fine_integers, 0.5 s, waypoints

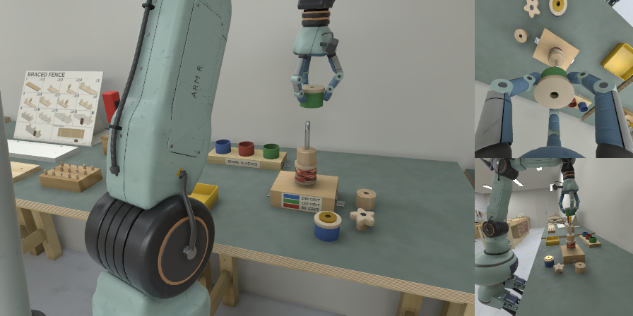R 461 -121 285, 0 0 -100, 0 100 0, 48, tips 0 -32 147, 28 17 146, -27 16 146. Base. Camera -312 -226 458, 86 33 -40, 34 -94 -5
46065,-12135,28459,16,31390,36,4825,0,-3181,14664,2829,1654,14634,-2743,1608,14623,0,0,0

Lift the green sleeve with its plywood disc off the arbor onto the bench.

51968,-21198,13196,16,31408,47,3330,0,-2354,14418,1855,1006,14262,-1943,1007,14423,-3,-3,0
